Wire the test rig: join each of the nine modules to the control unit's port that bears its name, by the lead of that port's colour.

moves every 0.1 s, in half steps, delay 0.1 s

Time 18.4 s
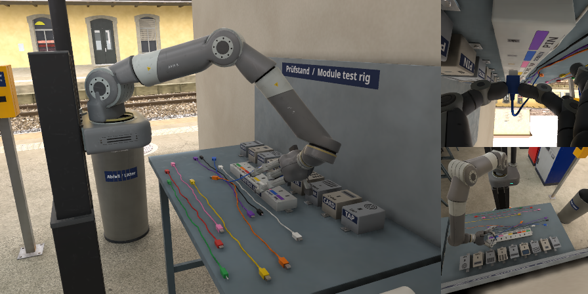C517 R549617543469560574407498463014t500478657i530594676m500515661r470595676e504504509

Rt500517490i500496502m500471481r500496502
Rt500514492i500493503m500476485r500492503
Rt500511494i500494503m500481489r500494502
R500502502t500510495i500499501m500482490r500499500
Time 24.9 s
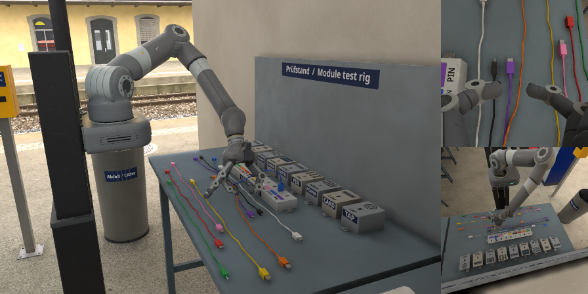C517 R516623526511580441405492471034t500471658i530625657m500528660r470622659e454499610

hold
hold
hold
R506528492500502500500t500501500m500498500r500502498
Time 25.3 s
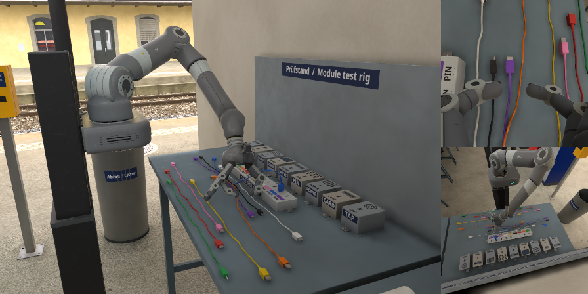C517 R516625525511581442405492470034t500471658i530625657m500528660r470622659e455499610

R510554486t500502499i500499501m500496498
R510552488t500509496i500495504m500485493r500499500
R504538494t500503499i500499500m500495498r500503497
R502520488500500500500t500510496i500496503m500486494r500501499
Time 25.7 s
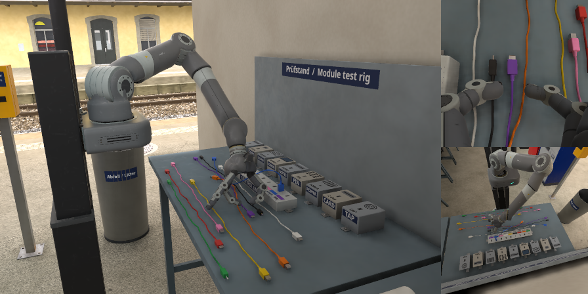C517 R517632524510580441405492471030t500472657i530624657m500525659r470621660e460506610

R506510482t500498502i500504497m500506504r500506495
R508504478r500505495
R508502476t500495503r500505495
R508500478t500496502
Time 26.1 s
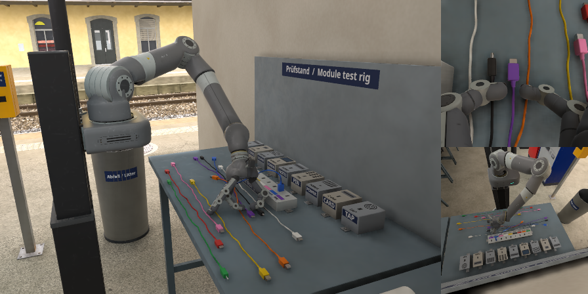C517 R519637520510580441405491472020t500476656i530625657m500520658r470623659e464508608

R506502480t500497502r500504496
R504506488r500504495
R502508496
R500514498r500499500
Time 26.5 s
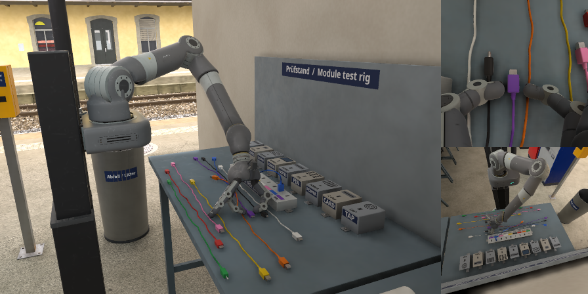C517 R520637516510581442405491472027t500473658i530625657m500523660r470623658e467508605

R500520498r500499500
R498520498r500499500
Rr500499500
Rt500498503r500499499
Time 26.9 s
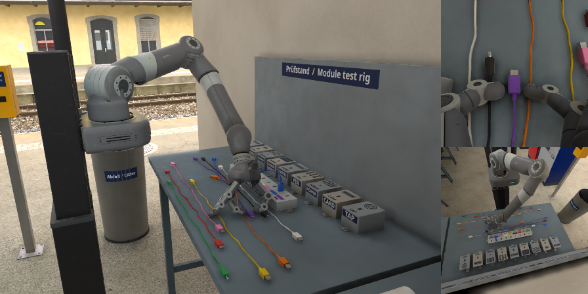C517 R520637516510581442404491472026t500474656i530625657m500523660r470624657e468509605

Rt500498504r500499499
Rt500502503m500496501r500502497
Rt500503502r500501499
Rm500495500
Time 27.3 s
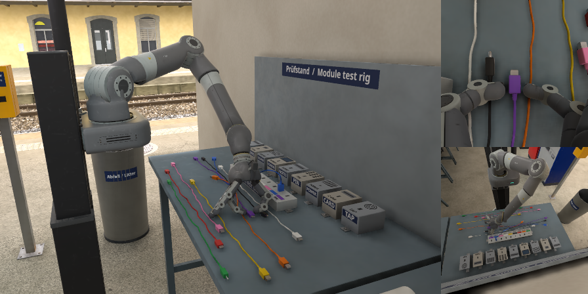C517 R521637516510581442404492472025t500474656i530625657m500523660r470624657e468508605

Rt500503502m500495500
Rm500495500r500499501
Rm500495500
Rt500503502m500495500
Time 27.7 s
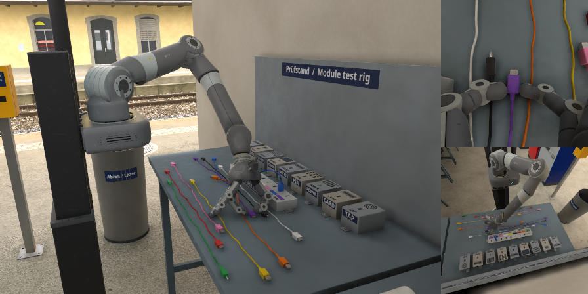C517 R521637516511581442405492471017t500477656i530625657m500517660r470626656e468508605

Rt500502500i500499501m500494496r500498502
Rt500510496i500496503m500481488r500495504
Rt500518491i500493506m500470478r500491507
R494514500t500520490i500492506m500468476r500489509
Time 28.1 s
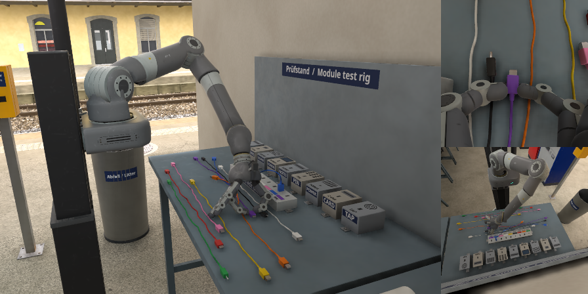C517 R521638516510581442405491471012t500478655i530622659m500513659r470626656e468508605

R496504500t500520490i500492506m500468477r500487511
R500488500i500492506r500487510
R502462500t500521489i500492505m500467476r500488509
R502444500i500492505m500466475r500492506
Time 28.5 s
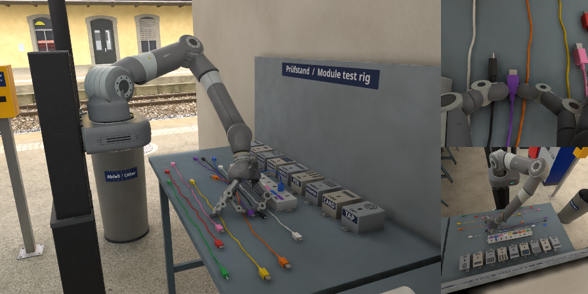C517 R520636516508581442405490472011t500479656i530614665m500514660r470617664e468508605

R498460500t500520489i500492505m500468476r500499501e486468498
Rt500517492i500492505m500472481r500500499
Rt500513494i500492505m500476485r500498501
Rt500510496i500491504m500481489
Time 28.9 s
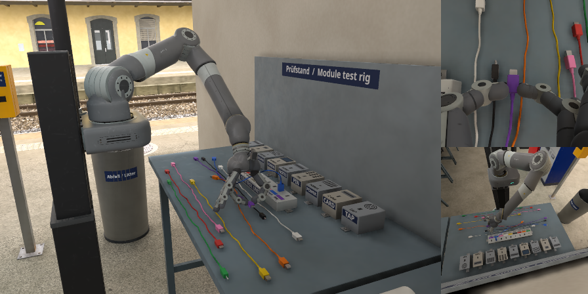C517 R520628516510581442405491471011t500480657i530603672m500514660r470606672e465501605

Ri500493504m500482490r500494503
Ri500495502r500496502
R502496500502500500500i500496501
R508484502510500506500i500498500r500498501
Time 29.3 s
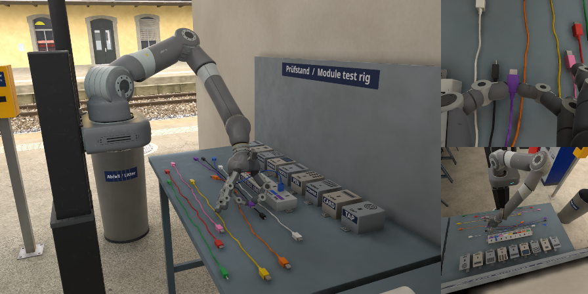C517 R520628516511580441405492471011t500479657i530596676m500514661r470601674e464501605

R516470502518500514500e533436446
R524456502530500520500t500511494m500480488e543416419
R528450504538500525500i500501500r500498500e552406391
R534450506544502527500t500514493m500477486
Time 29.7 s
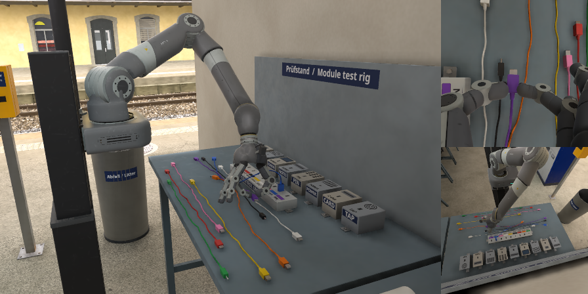C517 R524621518501590456406486469011t500479657i530594676m500514661r470599675e470489594

R536454507548504527500t500516492m500474483r500498501
R540460509550504525500t500518490m500471480r500497501e556462375
R540468511552506521500t500519488m500469477e554486381
R540478515554508519500t500521487m500466474
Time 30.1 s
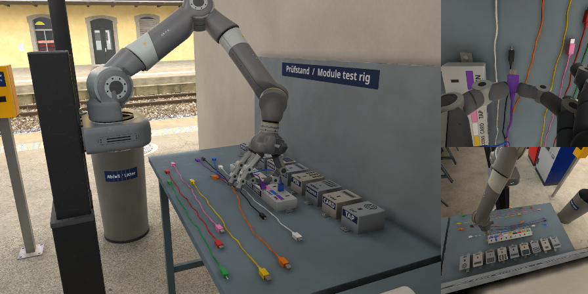C517 R531612520483598489408480465011t500480657i530595676m500514661r470596676e482475568

R540482515556508517500
R540486515556508513500
R540492513556508511500
R540496517556506509500
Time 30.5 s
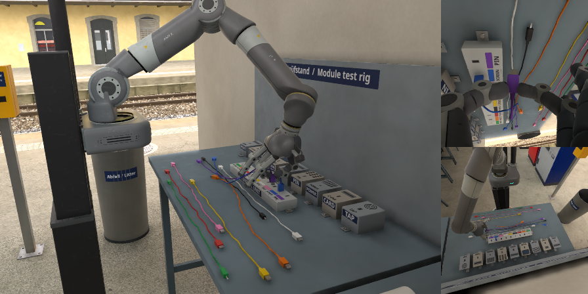C517 R540608524472592529408484463011t500480657i530595676m500514661r470594676e492478543

R540500519558506507500
R542506521558506507500
R540516521554506505500
R536542519538506503500
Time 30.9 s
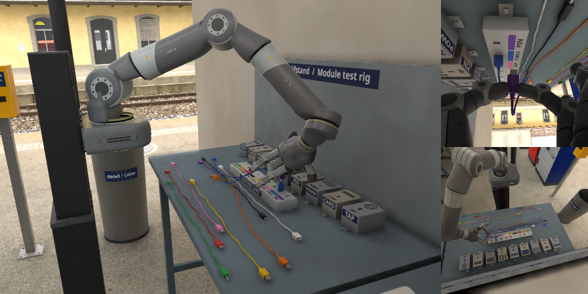C517 R549608529470571564408494462011t500480657i530595676m500514661r470594676e501492519

R528564516522504502500
R514564512512502502500
R502548506
R498524500t500520488i500499500m500468476r500499501
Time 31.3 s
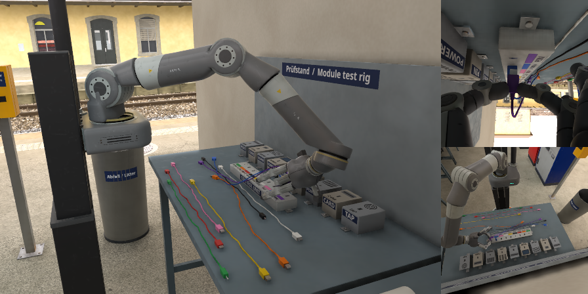C517 R554619532469560574407498463011t500480657i530595676m500514661r470594676e505511509

R500508500t500518489m500471479
Rt500514492i500495502m500475484r500495502
Rt500511494i500495502m500480488r500494502
Rt500510495i500498501m500482490r500497501
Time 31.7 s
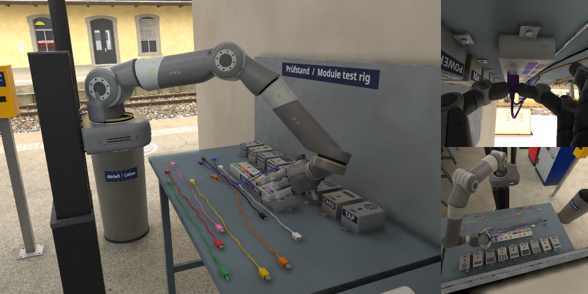C517 R554621532470560574407499464011t500480657i530593677m500514661r470593677e506514508

R500502502500500498500i500501500r500501499
R500504502i500503499r500503499
R500506500
R500508500i500502499r500503499
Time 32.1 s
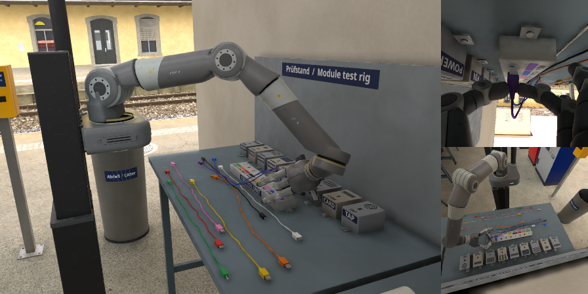C517 R554622532471560574407499464011t500480657i530592677m500514661r470592677e506514509

R500508500
R500508500
R500506500
R500506500t500511494i500501500m500480488
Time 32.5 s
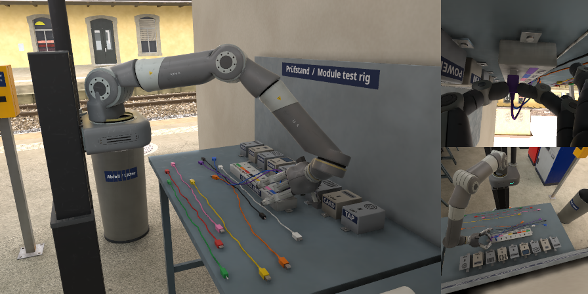C517 R554623532471560574407499464011t500480657i530594677m500514661r470593677e506515508

Rt500513493m500477486r500501500
Rt500515491m500474482
Rt500517490m500471480
Rt500519488m500468477
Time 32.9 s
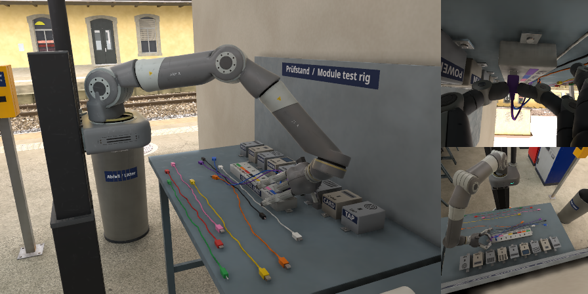C517 R554624532471560574407500464011t500480657i530595677m500514661r470595676e506516508

R500506502t500521487m500466474
R500510500
R498514500
R498516500
R498518502
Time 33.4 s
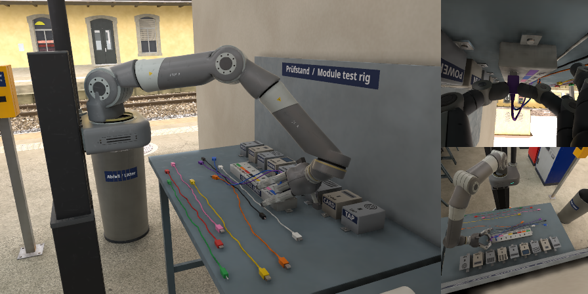C517 R554624532471560574407500464011t500480657i530595677m500514661r470595677e506516508

R498522502
R498524502
hold
hold
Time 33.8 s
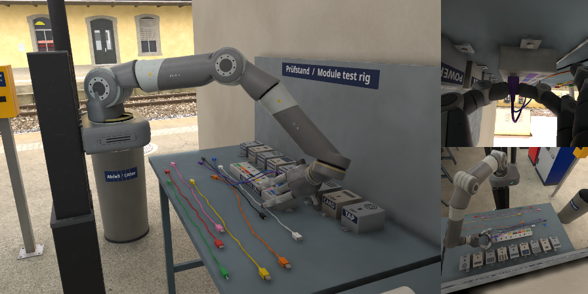C517 R554626532471560574407500464011t500480657i530595677m500514661r470595677e506518508

hold
R498514504t500519488m500467475
R498506504500498500500t500510495m500482490
R498498504t500499500m500499500
R498496504t500498500m500501500
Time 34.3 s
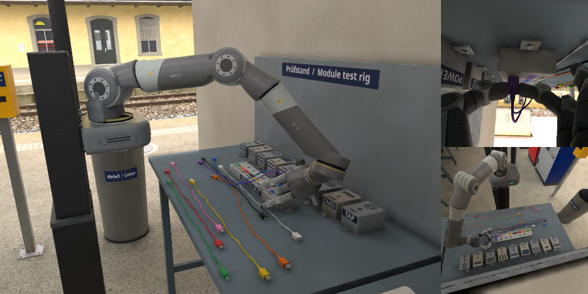C517 R554626532471561574407500464011t500480657i530595677m500514661r470595677e506517508

Rt500497500m500502500
Rt500496500m500503500
R500496498t500492500i500510495m500511499r500510495
R504482486498500498500t500491501i500517491m500512499r500517491
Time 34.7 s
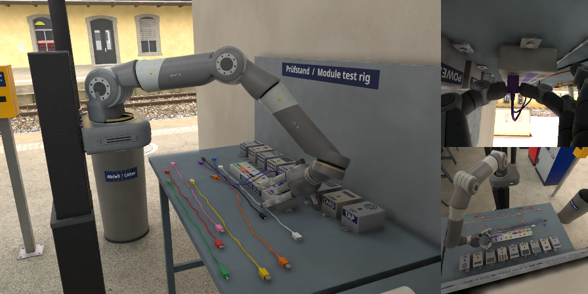C517 R554625532471560574407500463017t500477657i530595677m500517661r470595677e506517509

R510466474496500492500t500496501i500521487m500508499r500519489
R508456474492500476500t500500501i500519487m500502500r500516489
R504456480487500462500i500513490m500499500r500512490
R500458486483500454500i500508493r500510492
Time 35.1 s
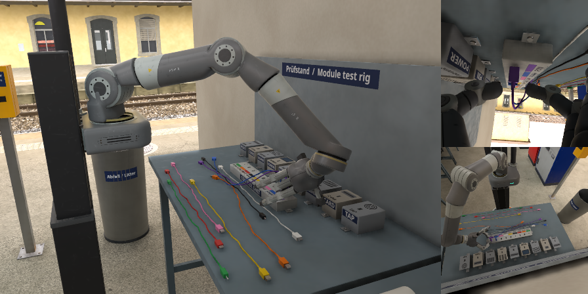C517 R555619528476565572407507463033t500471658i530615665m500527660r470614666e505508509

R498460492481500452500i500504497r500507494
R500452490481500450500i500505496
R498440492481500454500
R494416500488498472500i500502498r500501499
